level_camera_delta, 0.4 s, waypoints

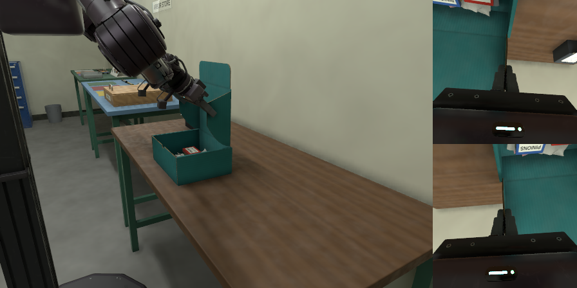R -17 216 934, 62 71 33, -47 0 88, 3. L -132 216 1148, 61 71 35, -49 0 87, 3. Base. Camera 446, 0 33 94, 100 0 0

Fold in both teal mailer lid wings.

R496501509500512500502 L504501492500488500502 B500500500
